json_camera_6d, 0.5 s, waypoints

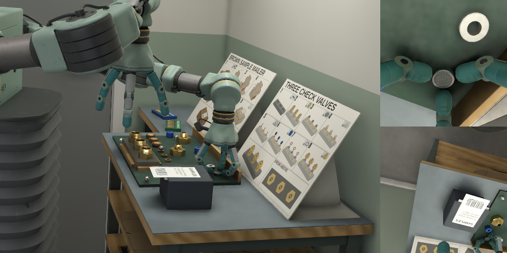R -126 -32 1351, -8 97 25, 0 -25 97, 142, tips 0 -82 147, 71 41 147, -71 41 147. L 78 131 1753, -7 96 25, 27 -22 94, 28, tips 0 22 132, 19 -11 133, -19 -11 132. Base. Camera 572, 7 -97 -25
{"right": {"position": [-0.126, -0.032, 1.351], "rotation": [-0.997, -0.074, -0.020, -0.001, -0.251, 0.968], "gripper": 0.142, "thumb": [0.000, -0.082, 0.147], "index": [0.071, 0.041, 0.147], "middle": [-0.071, 0.041, 0.147]}, "left": {"position": [0.078, 0.131, 1.753], "rotation": [-0.961, -0.136, 0.241, 0.267, -0.224, 0.937], "gripper": 0.028, "thumb": [0.000, 0.022, 0.132], "index": [0.019, -0.011, 0.133], "middle": [-0.019, -0.011, 0.132]}, "base": [0.000, 0.000, 0.000]}

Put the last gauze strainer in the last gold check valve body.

{"right": {"position": [-0.127, -0.032, 1.350], "rotation": [-0.997, -0.073, -0.020, -0.001, -0.250, 0.968], "gripper": 0.142, "thumb": [0.000, -0.082, 0.147], "index": [0.071, 0.041, 0.147], "middle": [-0.071, 0.041, 0.147]}, "left": {"position": [0.078, 0.131, 1.754], "rotation": [-0.961, -0.136, 0.240, 0.266, -0.224, 0.937], "gripper": 0.017, "thumb": [0.000, 0.016, 0.132], "index": [0.013, -0.008, 0.133], "middle": [-0.014, -0.008, 0.132]}, "base": [0.000, 0.000, 0.000]}
